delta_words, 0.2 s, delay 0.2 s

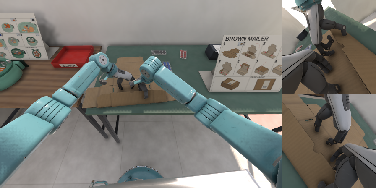R 10 492 374, 9 96 -28, -30 30 91, 41, tips 14 9 116, 15 85 116, 6 44 74. L -86 494 430, 0 100 1, -96 0 -28, 43, tips 15 -17 125, 21 -75 125, 4 -75 125. Base. Camera 511, 0 79 61, 100 0 0

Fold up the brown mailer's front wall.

R right 2 down 10 near 3 tipnear 2 tipright 1 close 4t501503500i501498502m500500500 L left 3 up 11 near 1 tipaway 1 ccw 2 tipright 1 close 6t500492499i500496500m499499500 B500500500
